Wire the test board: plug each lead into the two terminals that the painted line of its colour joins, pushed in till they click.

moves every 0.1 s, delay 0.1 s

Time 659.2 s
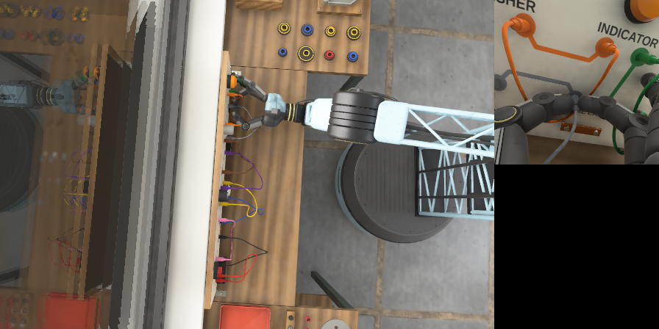C585 R493845329401496510511480597004t500484659i530596676m500511662r470596676e566736296

R501500500t500501499i500520487m500501498
R507498499499500498500t500498500i500516489m500504499r500519486
R512497498498500495500t500494500i500512491m500508500
R513496497497500492500t500490500m500511500
R511496497496500490500t500492500m500508500e495473495
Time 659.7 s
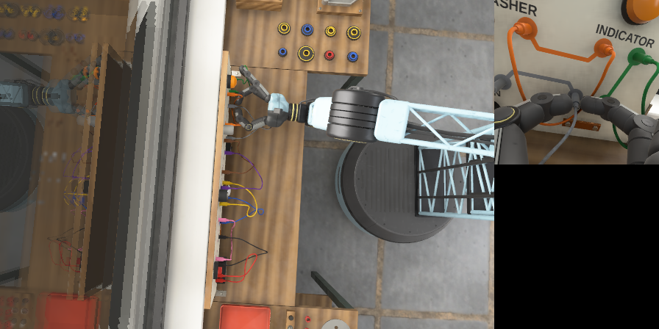C585 R496844328401500510510482598012t500481658i530623658m500517660r470623658e565733296

R510496497496500489500e495471493
R510496497496500489500i500502498
R510495498496500489500
R509496498496500489500
R508497498496500489500
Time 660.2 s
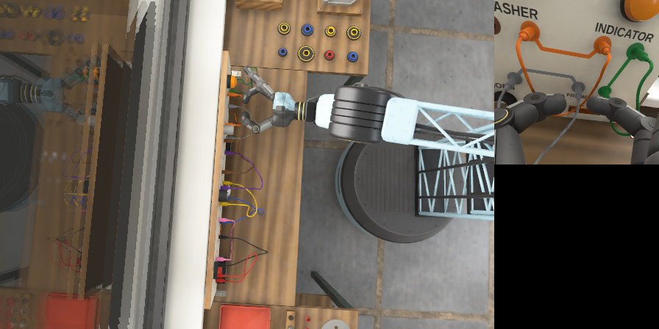C585 R501843327403520509507487599025t500475658i530623659m500523660r470624657e563718294

R507497498497499491500
R504497499499499495500
R501499500500500498500
hold
hold
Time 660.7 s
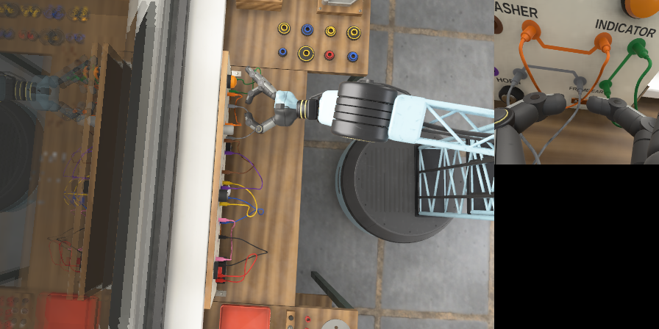C585 R504842326405531508505490599025t500475658i530623659m500523660r470624657e563709293

R509497492499498500500
R517493485498497500500
R520491481498497500500e499493492
R520492481498497500500
R518492481498497500500
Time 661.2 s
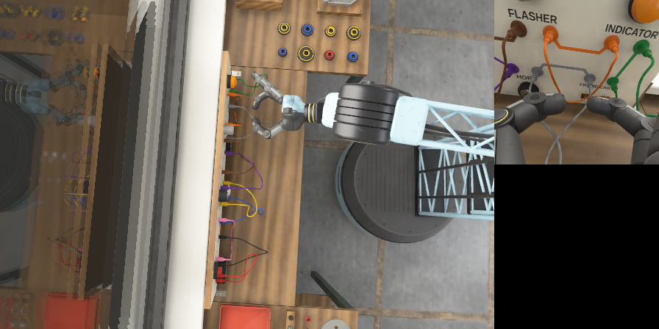C585 R509840321405531505502492600025t500475658i530623659m500523660r470624657e563706292

R516493484498497500500
R510495491
hold
hold
hold
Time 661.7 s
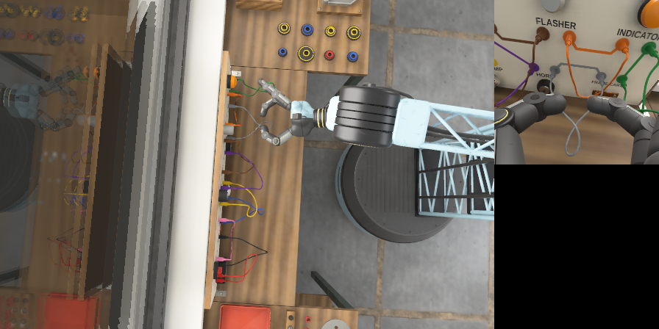C585 R516837314405531501499494600025t500475658i530623659m500523660r470624657e563704290

R500500499
R501499490499500498500
R501497479498500496500e499486486
R501495473497500494500e500481483
R500495471497500494500e501480484
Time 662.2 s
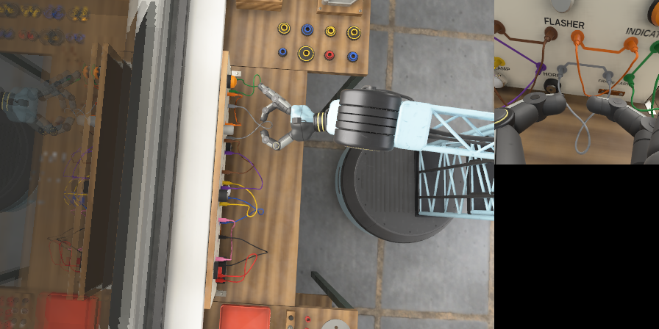C585 R516836309406535500498496600025t500475658i530623659m500523660r470625657e563702288

R501496472497500493500e501478483
R500494472497499494500e501478483
R500495474497499494500
R500497479497500495500
R500498488498500497500
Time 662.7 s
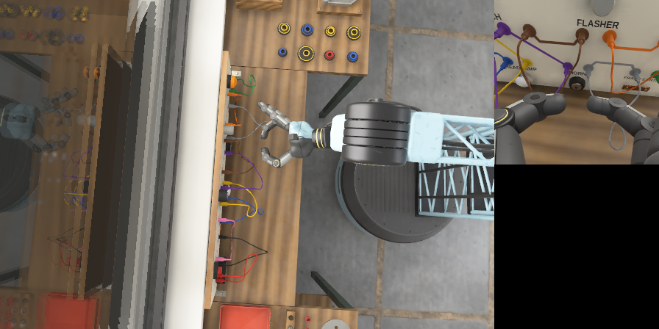C585 R517834294411545497498502600025t500475658i530623659m500523660r470625657e563691279

hold
hold
hold
R511488495501500496500t500499500m500502500
R523476489501501491500t500495500m500505500
R531466484501501488500t500492500m500508500e516444481
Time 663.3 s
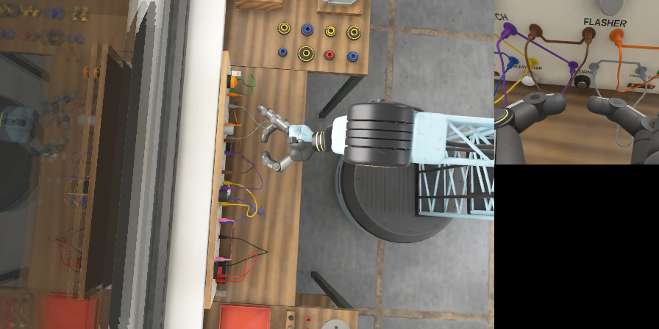C585 R518833292412548497498503600025t500475658i530623659m500523660r470625657e564686278

R534464482501502487500t500489501m500510501e520439479
R534464482501502486500t500488506m500511506e525437480
R534463482501502486500t500489509m500511509e529436482
R534464482500501486500e534438483
R533464483500501487500m500503504
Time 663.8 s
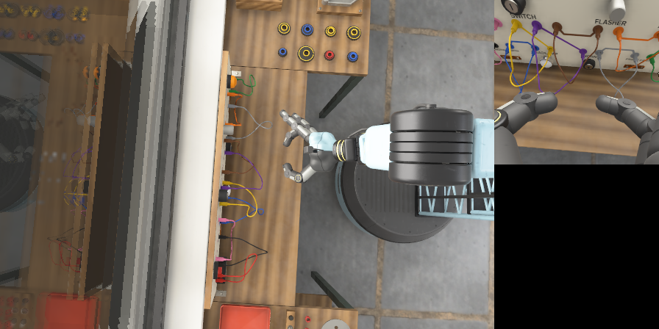C585 R536815283425567501502501600053t500461662i530623659m500537665r470625657e575655268

R532466484501502488500
R527470486501502489500t500499501
R520478490500501491500
R510489495t500500499
R502497499500500498500
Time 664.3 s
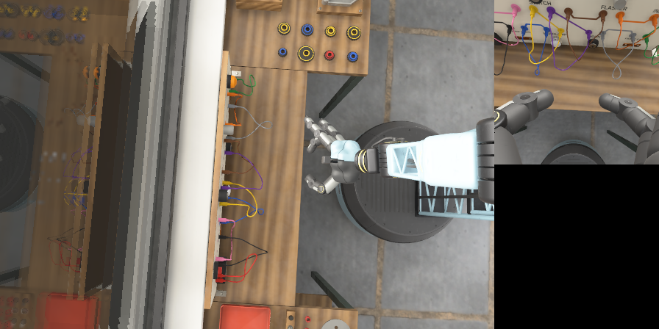C585 R552799276440580503505500600061t500457668i530623659m500541669r470625657e593629262

hold
hold
hold
hold
hold
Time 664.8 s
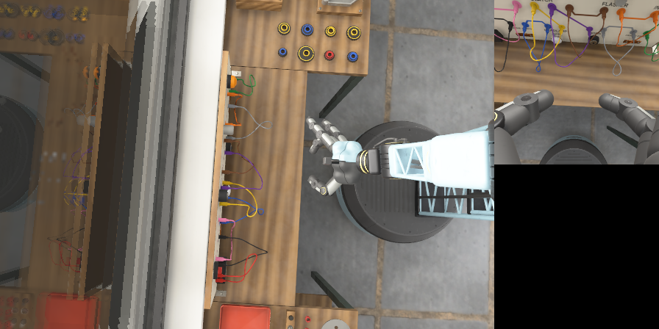C585 R552799275441581503505500600060t500457667i530623659m500540669r470625657e595628262

hold
hold
hold
hold
hold
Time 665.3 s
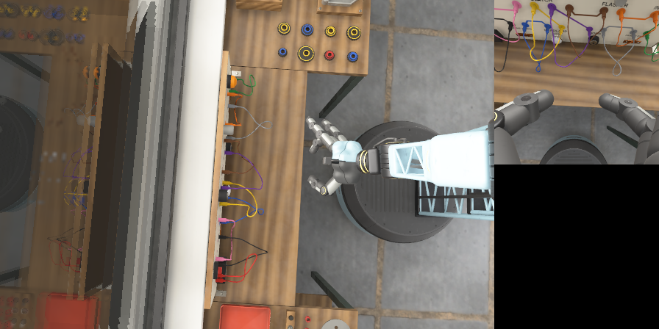C585 R552799275441581503505500600060t500457667i530623659m500540669r470625657e595628262

hold
hold
hold
hold
hold
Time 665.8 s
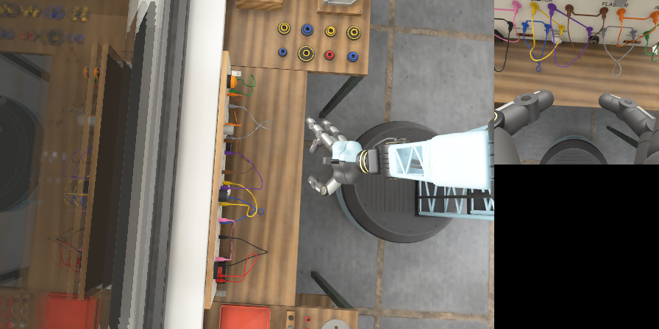C585 R552799275441581503505500600060t500457667i530623659m500540669r470625657e595628262

done
